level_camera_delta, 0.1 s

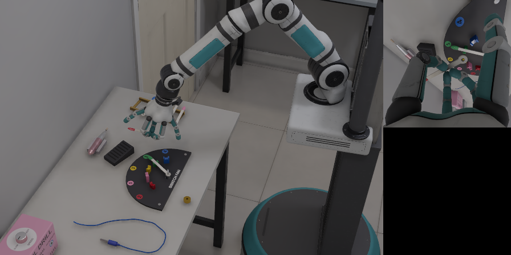R -140 1380 1570, -31 95 -6, -9 -9 -99, 8, tips 0 -12 133, 98 -31 141, 7 10 133, -7 10 133, -98 -31 141. Base. Camera 2300, 0 65 76, 100 0 0

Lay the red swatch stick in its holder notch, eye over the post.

R511504459509468490492t500503497i500500500m499497498r501498498l500500500 B500500500
